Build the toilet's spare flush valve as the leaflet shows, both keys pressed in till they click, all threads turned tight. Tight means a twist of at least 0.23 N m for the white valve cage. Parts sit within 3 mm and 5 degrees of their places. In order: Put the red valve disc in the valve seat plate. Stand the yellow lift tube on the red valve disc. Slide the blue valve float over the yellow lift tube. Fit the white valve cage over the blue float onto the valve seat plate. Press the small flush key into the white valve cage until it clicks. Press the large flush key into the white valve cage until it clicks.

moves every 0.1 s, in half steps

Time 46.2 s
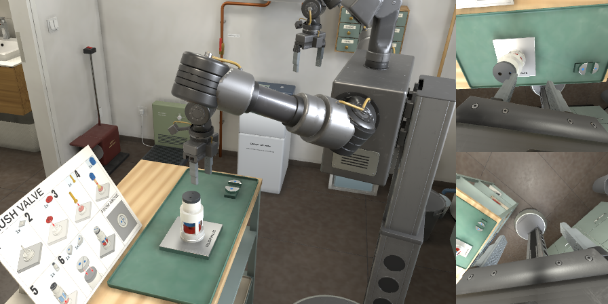C529 R576616632500600500579500561110e628545669 L486664514500600500551500586056e488569455

L543546597500488498500
L543544593500486500496
L545544593500486500500e487526612
L545546595502488500497e495528614
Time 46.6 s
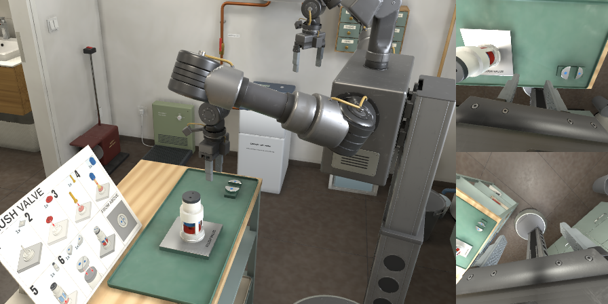C529 R576616632500600500579500561110e628545669 L494673533500600499543501590049e484575477

L543546597502488500500
L543546597502488500496
L543546595500488500500
L543544593500488500496
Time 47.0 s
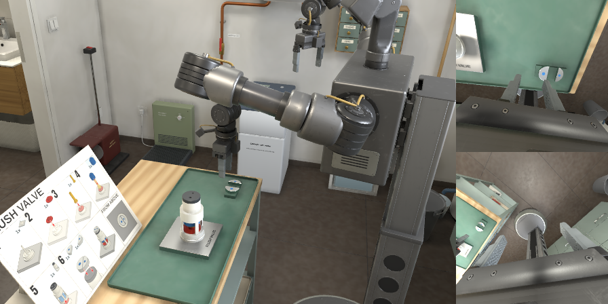C529 R576616632500600500579500561110e628545669 L503682552500600499535501594041e484582499

L543544595500488500500
L541548589502488500497e529542595
L536554575502488500500
L523550549502490500500
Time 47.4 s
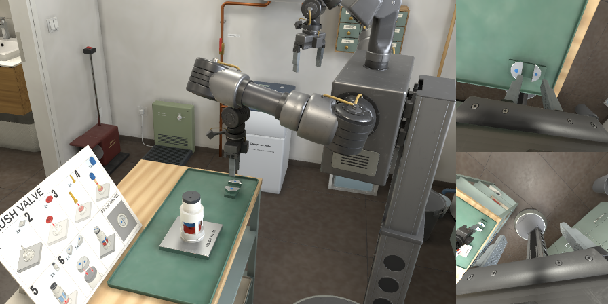C529 R576616632500600500579500561110e628545669 L511692568500600500527500596038e490590518

L511540522
L500528504
L498520498
L500512498
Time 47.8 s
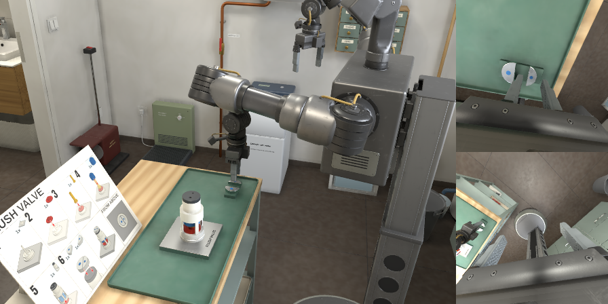C529 R576616632500600500579500561110e628545669 L511698570500600500526500597038e491596522

hold
L500500500
hold
hold
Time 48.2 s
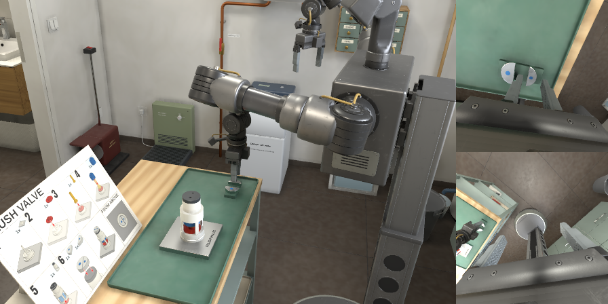C529 R576616632500600500579500561110e628545669 L511698570500600500526500597038e491597522

hold
L500500500
L500508500
L500520500
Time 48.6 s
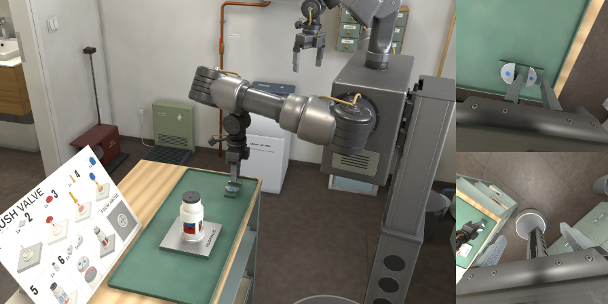C529 R576616632500600500579500561110e628545669 L511699570500600500526500597038e490597522

L500528500
L500528500
L500522500
L500512500
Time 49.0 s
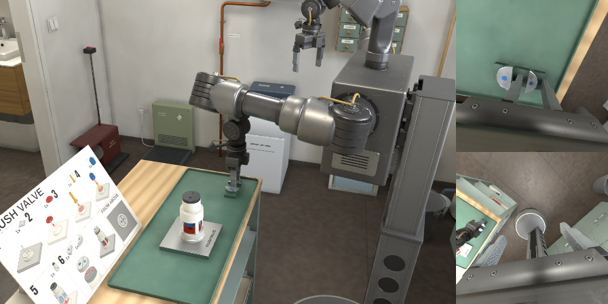C529 R576616632500600500579500561110e628545669 L511704570500600500526500596038e491601523

hold
hold
L500500500500500500463
hold
hold
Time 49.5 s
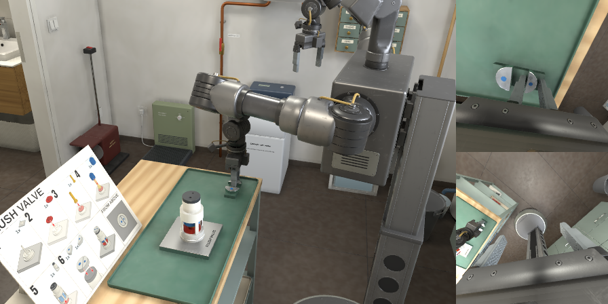C529 R576616632500600500579500561110e628545669 L511704570500600500526500596020e491602523

hold
hold
hold
L500488498
L500468498
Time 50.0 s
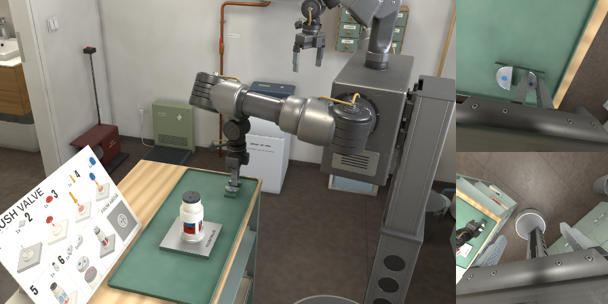C529 R576616632500600500579500561110e628545669 L511704570500600500526500596019e491601523

L494442488
L487422470
L476418445e482428439
L464426425
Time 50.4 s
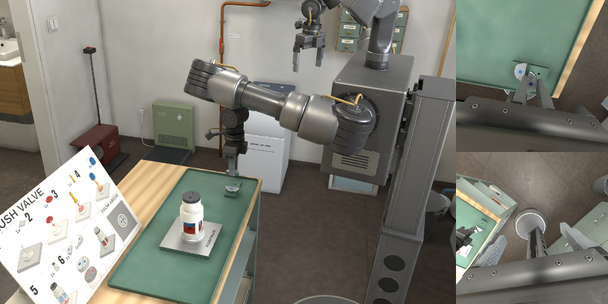C529 R576616632500600500579500561110e628546669 L508689563500600501526499596019e488590515

L459438411
L457446407
L457452405498500500500
L455454405
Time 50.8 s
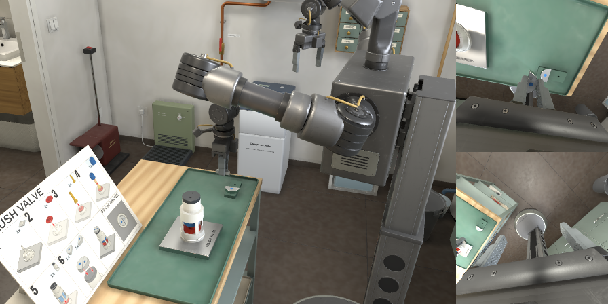C529 R576616632500600500579500561110e628546669 L499678544500600500526500596019e484581495

L455454405e497460392
L457454403e503462390
L457454403e509466390
L457456405500498500500e515474392
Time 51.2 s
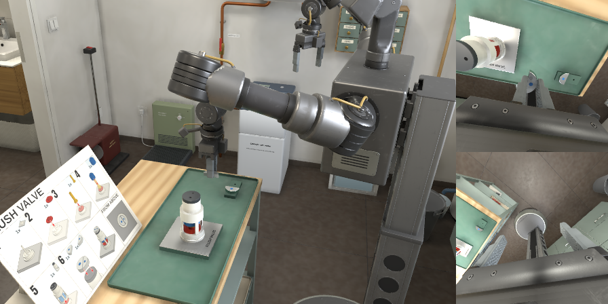C529 R576616632500600500579500561110e628545669 L492670528500600500526500597019e484574473

L455454405e523474393
L455454405
L459462409
L460478415
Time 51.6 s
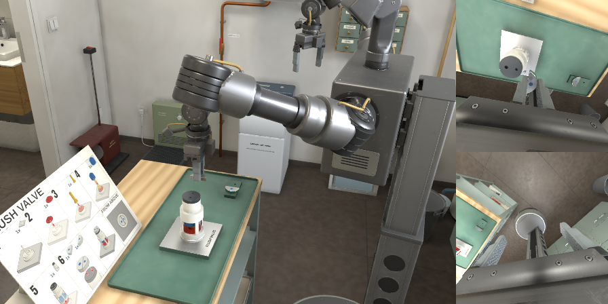C529 R576616632500600500579500561110e628545669 L482661507500600501525499597019e489570451

L472496437
L485512468
L494520492
L500520502
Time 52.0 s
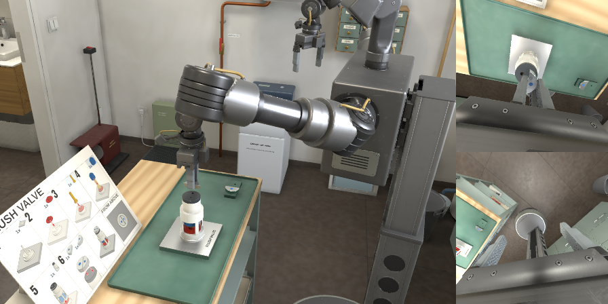C529 R576616632500600500579500561110e628545669 L479663500500600500525500597019e491572444

L500514504
hold
hold
hold
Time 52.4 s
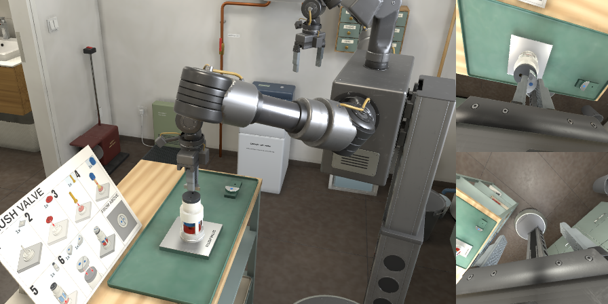C529 R576616632500600500579500561110e628545669 L479664501500600500525500597019e490573445

hold
L500506500
L500510500498498500500
L500512500
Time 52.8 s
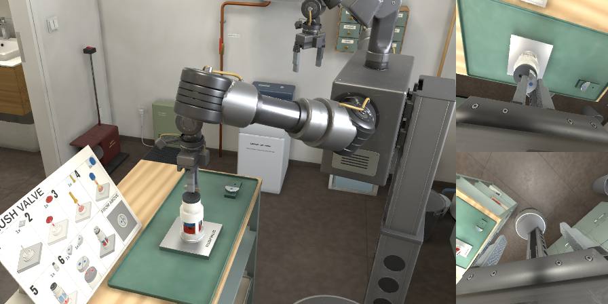C529 R576616632500600500579500561110e628545669 L479665501500600500525500597019e490574445

L498510500
L498508500
L498504500
L500502500
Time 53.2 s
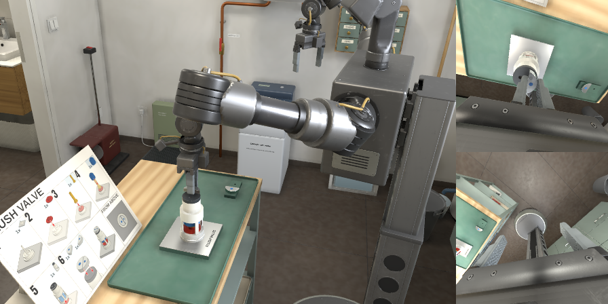C529 R576616632500600500579500561110e628545669 L479667501500600499525501597019e489575445

L502504500
L502510500
L500518500
L500522500
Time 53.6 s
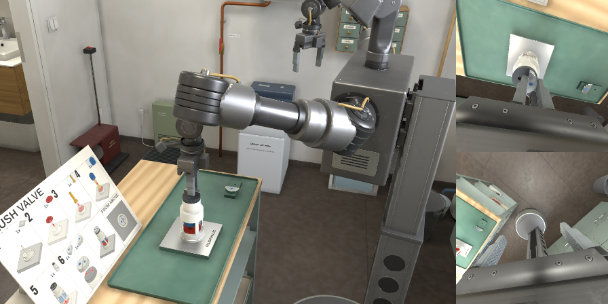C529 R576616632500600500579500561110e628545669 L479668501500600500525500597019e489576446

L500526500
L500528500
L500524500
L500512500
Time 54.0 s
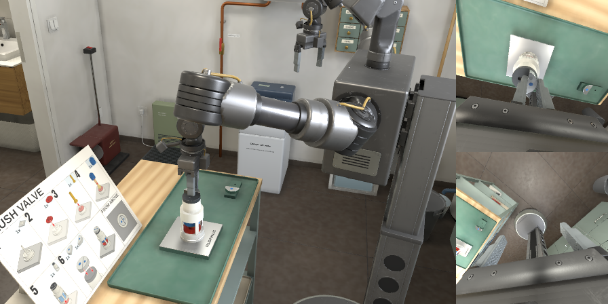C529 R577616632500600500579500561110e627545669 L479668501499600499524501597019e489576446

L500500500e504490496
L500496500e502494498
Le502492500
hold
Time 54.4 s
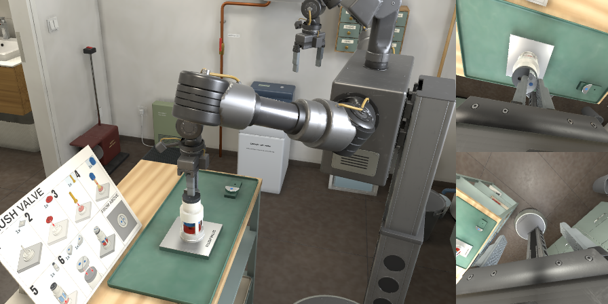C529 R576616632500600500579500561110e628545669 L479668501500600500524500597019e489575445

hold
hold
L500496500500500500519
L500492500500500500520
L500476500500496500500
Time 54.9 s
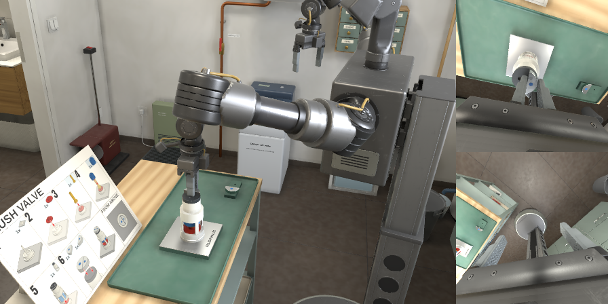C529 R576616632500600500579500561110e628545669 L479668501500600500524500597021e489575445

L502456504500490500522
L517452529500472498500
L530460557500452498504
L540496579498440500500
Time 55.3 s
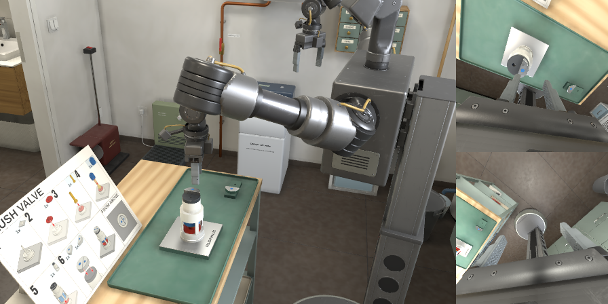C529 R576616631500600500579500561110e628545669 L483659508500600500501500600047e490570449

L543530589498438500504
L547552593500438500500e471520603
L547554593502436500505e477524607
L549554589502436500500
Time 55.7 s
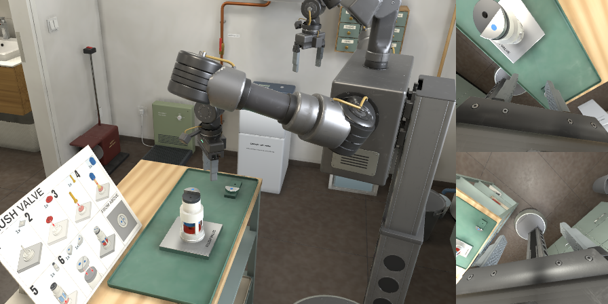C529 R576616632500600500579500561110e628545669 L490667524500600500464500593056e485573469

L549554591502436500504
L549554593500436500500
L547554595500436500504
L547554593500436500500
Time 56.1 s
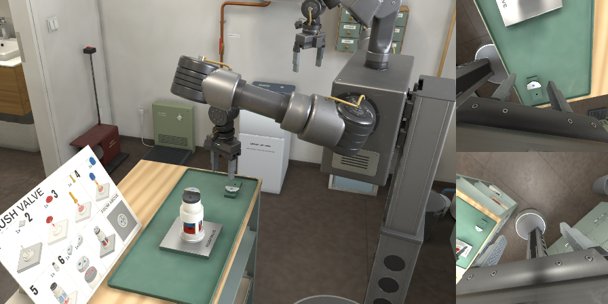C529 R576616632500600500579500561110e628545669 L501680545500600499425500566064e483581491

L545558589502436500504e513550602
L536568569502440500500
L525574547502446500500
L511560522502462500500
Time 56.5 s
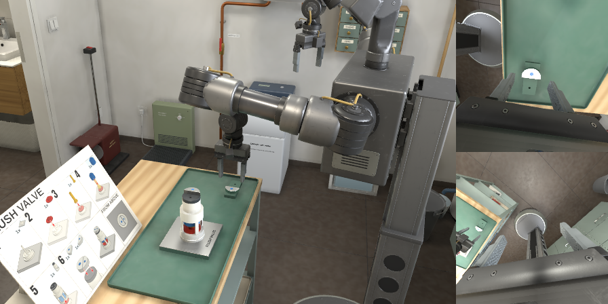C529 R576616632500600500579500561110e628545669 L508693558500600500405500532068e485593508

L504542506502478500500
L500526500
L500516498500498500500
L500508500
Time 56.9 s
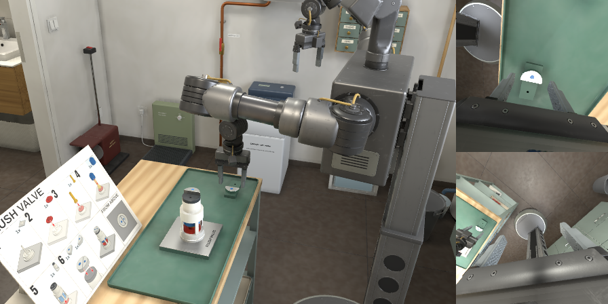C529 R576616632500600500579500561110e628546669 L508698558500600500403500526068e485599510

hold
hold
hold
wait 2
L500512500
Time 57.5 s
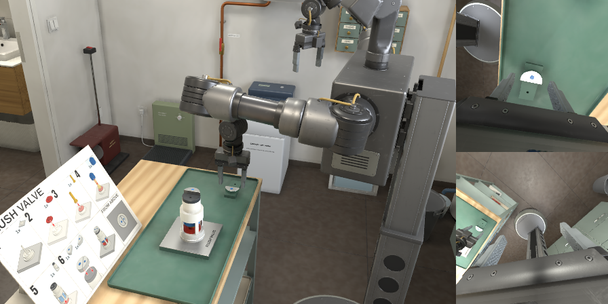C529 R576616632500600500579500561110e628546669 L508698558500600500403500526068e485599510

L500526500
L500532500
L500528500
L500516500
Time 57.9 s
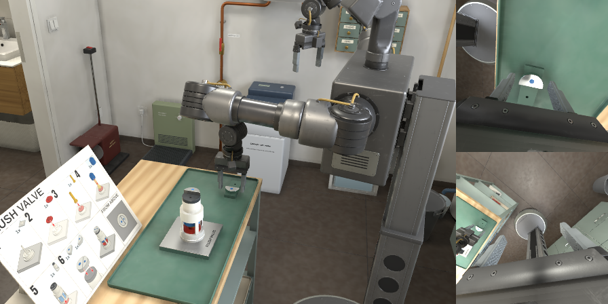C529 R576616632500600500579500561110e628546669 L508703558500600500403500526068e485604511

hold
hold
L500500500500500500460
L500500500500500500460
L500500500500500500460
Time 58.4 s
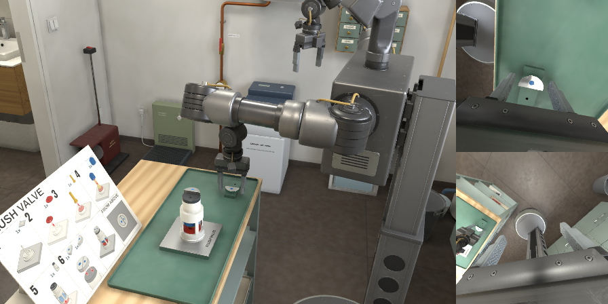C529 R576616632500600500579500561110e628546669 L508704558500600500403500526063e485604511

L502500500500500500460
L500500500500500500460
L500500500500500500490
L500496500500500500490
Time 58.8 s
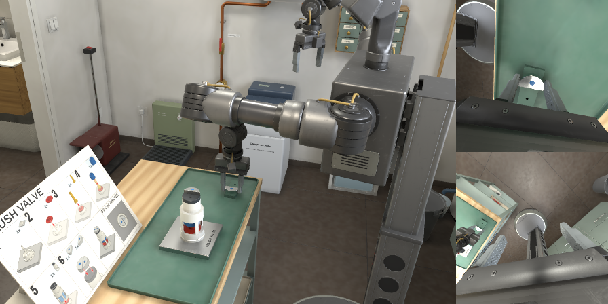C529 R576616632500600500579500561110e628546669 L508704558500600500403500526049e485604511

L500480500500500500490
L500456498e500462496
L496426492e497438482
L491406480e495422466
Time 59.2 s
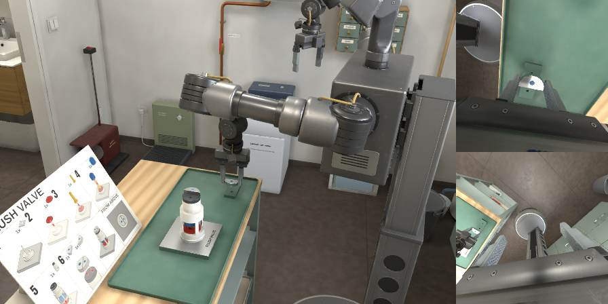C529 R576616632500600500579500561110e628545669 L507694557500600500403500526049e485598509

L483402463e493422448
L476406447e492424430
L468416431
L460428419
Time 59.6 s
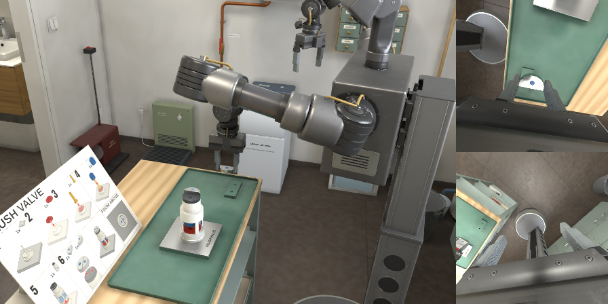C529 R576616632500600500579500561110e628545669 L502676546500600500403500526049e483583496

L458442413
L455450407
L455460405e505472388
L453466401e511478388
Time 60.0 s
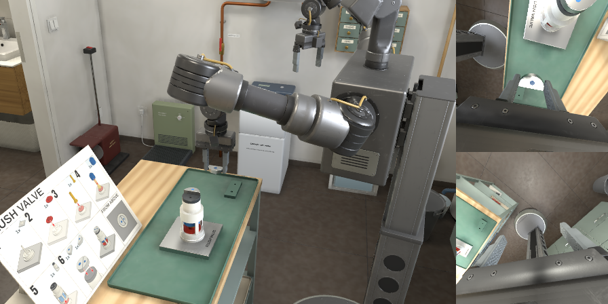C529 R576616632500600500579500561110e628546669 L493667528500600500403500526049e483576474

L453470401e521472395
L451472401e527468397
L451474401500498500500e531476399
L453476403
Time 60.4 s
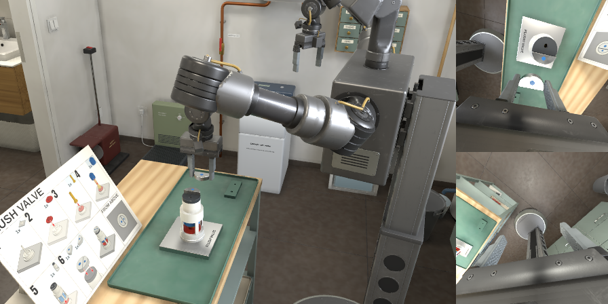C529 R576616632500600500579500561110e628545669 L484661508500600501403500525049e488571453

L457486409
L462498423
L475512453
L490520484
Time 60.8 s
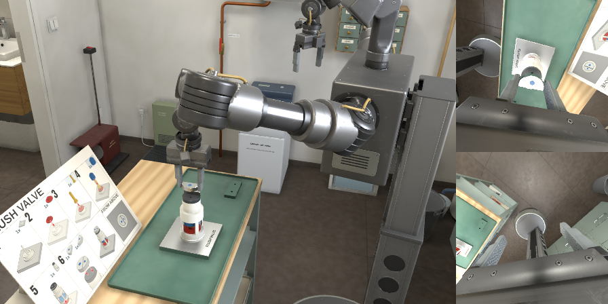C529 R576616631500600500579500561110e628545669 L478661495501600501403500525049e493573439

L500520500
L502516502
hold
L500504500
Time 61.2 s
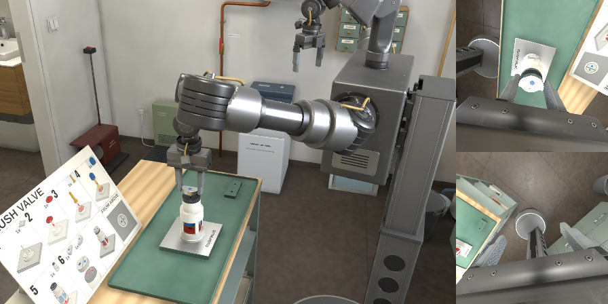C529 R576616632500600500579500561110e628545669 L478664495500600500403500525049e492575439

hold
L500500500
hold
L500502500
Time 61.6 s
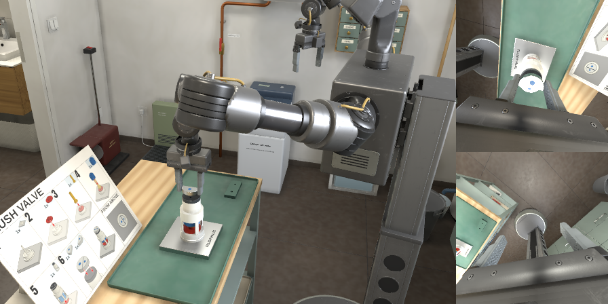C529 R576616632500600500579500561110e628545669 L478664495500600500403500525049e492575439

L500508500500502500500
L500512498500504500500
L500512500
L500508500
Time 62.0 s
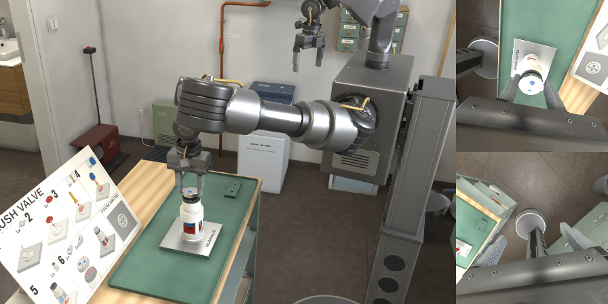C529 R576616632500600500579500561110e628545669 L478666495500600500404500527049e491576439

L498504502
L500502500
L502502500
L504508498
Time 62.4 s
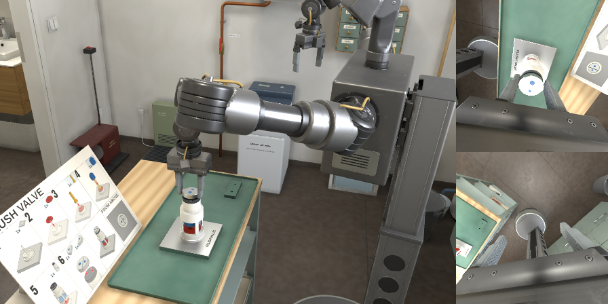C529 R576616632500600500579500561110e628545669 L478667495500600500404500527049e491577439

L500514500
L500520500
L500524500
L500526500e496508504
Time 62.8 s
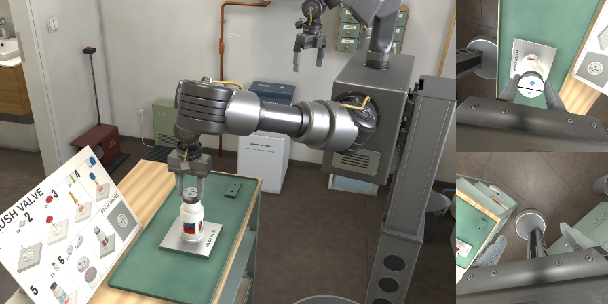C529 R577616632500600500579500561110e627545669 L478668495500600500404499527049e490578440

L500528498500500500500
L500518498
L500504498
L500496498
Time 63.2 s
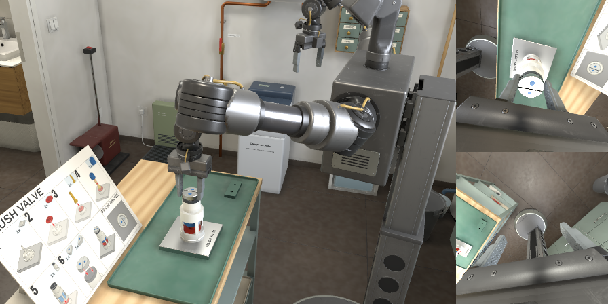C529 R576616632500600500579500561110e628546669 L478668495499600501404499526049e491577439

hold
hold
hold
hold
L500496500498500498520
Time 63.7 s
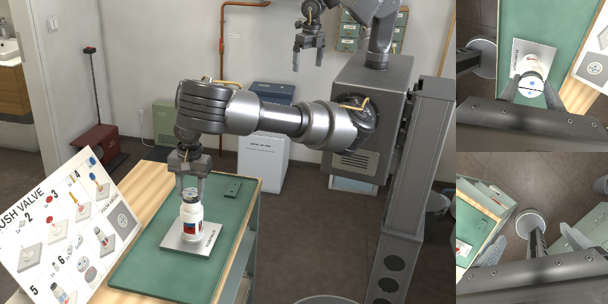C529 R576616632500600500579500561110e628545669 L478668495499600501404499526049e491577439

L500492500
L500478498
L502458498
L508434498
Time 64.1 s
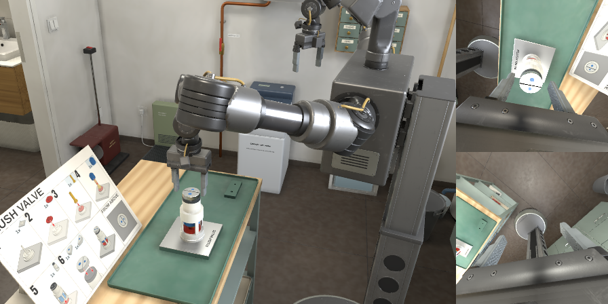C529 R576616632500600500579500561110e628545669 L478664495500600500404500526069e492575439

L516416492e528448487
L536416485e541434477
L553426476e545442469
L553448476e537464469
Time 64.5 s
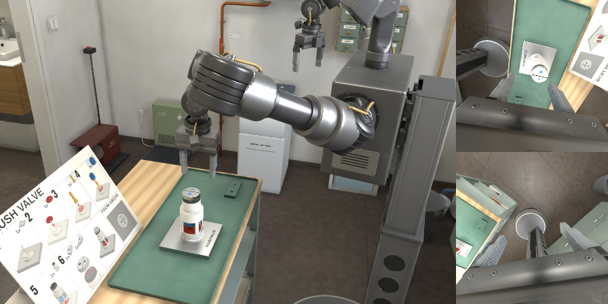C529 R576616632500600500579500561110e627545669 L485647492500600500404500526069e499564435

L539466481
L520484491
hold
hold
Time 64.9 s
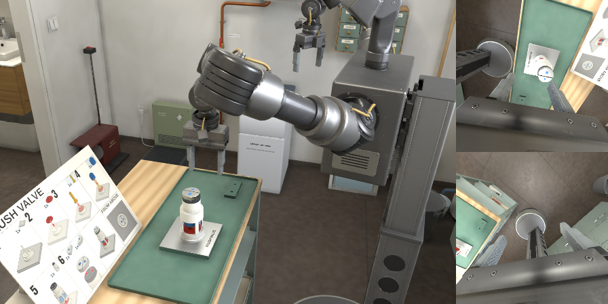C529 R576616632500600500579500561110e628545669 L489644490500600500404500526069e502562431

hold
hold
hold
hold
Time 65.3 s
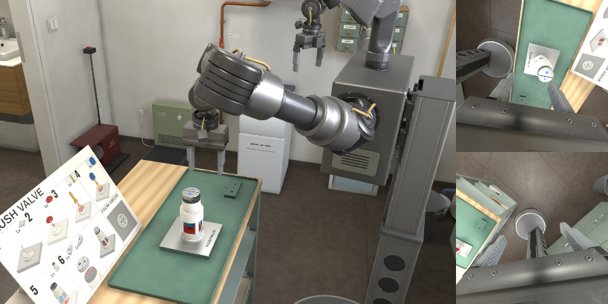C529 R576616632500600500579500561110e628545669 L489644490500600500404500526069e502562431

hold
L500500500
hold
hold
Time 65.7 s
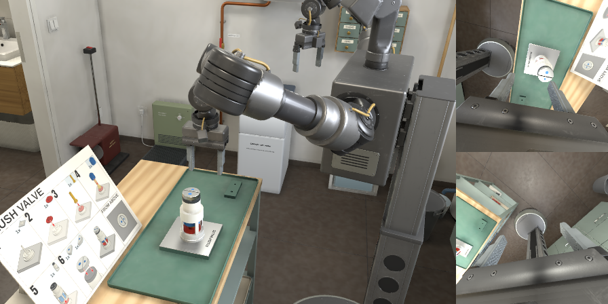C529 R576616632500600500579500561110e628545669 L489644490500600500404500526069e502562431

hold
hold
